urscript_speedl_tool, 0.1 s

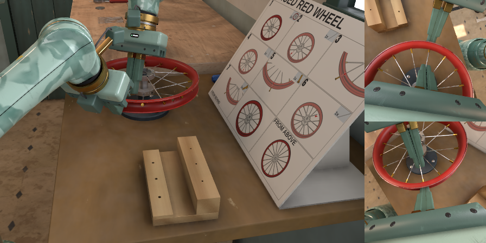R -118 338 632, 20 77 60, 95 0 -32, 0. L -95 327 702, -13 91 -39, -95 0 31, 0. Base. Camera 406, 2 50 87, 100 -3 0

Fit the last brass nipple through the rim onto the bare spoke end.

speedl(in_tool([0.013, 0.001, 0.001, 0.00, 0.00, 0.00]), a=5) # right
rq_move(254) # right
speedl(in_tool([0.000, 0.000, 0.000, 0.00, 0.00, 0.00]), a=5) # left
rq_move(254) # left
set_base([0.000, 0.000, 0.00])
